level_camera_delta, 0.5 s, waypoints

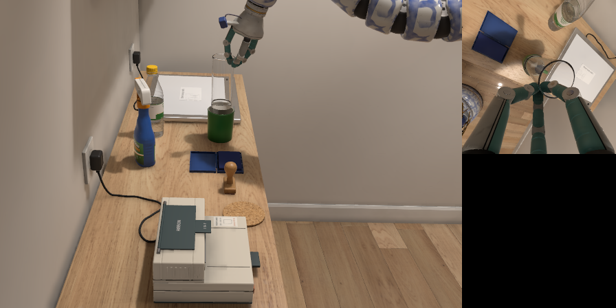R 33 423 1357, -29 95 14, -5 -16 99, 1, tips 0 -8 145, 9 5 147, -7 2 145. Camera 672, 3 47 88, 100 -5 0

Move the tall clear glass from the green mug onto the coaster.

R499490499500501500499t500510494i482486486m515492489
